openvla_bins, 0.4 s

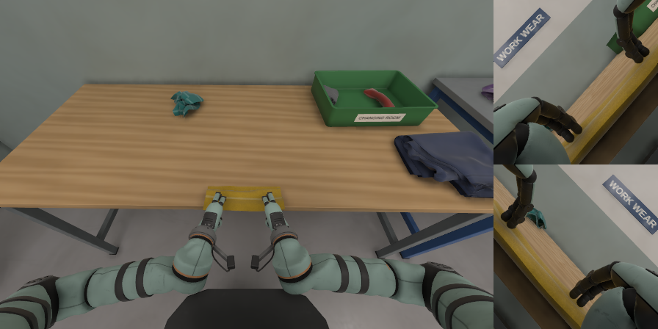R 61 137 567, -8 10 99, -11 -99 9, 48, tips 13 9 105, 18 69 105, 4 69 106. L -78 137 568, 7 10 99, -12 99 -9, 48, tips 12 -9 105, 18 -69 105, 3 -70 105. Base. Head 0 43. Camera 542, 0 -62 -78

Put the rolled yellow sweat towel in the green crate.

129 119 135 128 129 127 151 128 128 128 128 128 128 128 128 128 128 119 134 128 128 128 150 128 128 128 128 128 128 128 128 128 128 128 128 128 128
